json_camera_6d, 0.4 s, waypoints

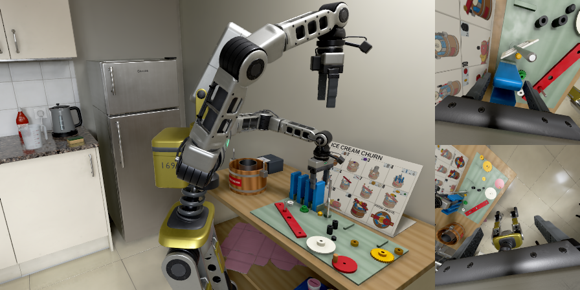R 295 -124 825, 2 95 30, -13 30 -95, 110. L 448 172 1340, 2 95 30, -85 17 -50, 69. Base. Camera 712, -2 -95 -30
{"right": {"position": [0.295, -0.124, 0.825], "rotation": [0.992, 0.015, -0.127, -0.125, 0.302, -0.945], "gripper": 0.110}, "left": {"position": [0.448, 0.172, 1.340], "rotation": [0.533, 0.242, -0.811, -0.846, 0.175, -0.503], "gripper": 0.069}, "base": [0.000, 0.000, 0.000]}

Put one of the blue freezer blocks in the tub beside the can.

{"right": {"position": [0.295, -0.124, 0.825], "rotation": [0.992, 0.015, -0.127, -0.125, 0.302, -0.945], "gripper": 0.110}, "left": {"position": [0.448, 0.170, 1.339], "rotation": [0.540, 0.241, -0.807, -0.842, 0.177, -0.510], "gripper": 0.044}, "base": [0.000, 0.000, 0.000]}
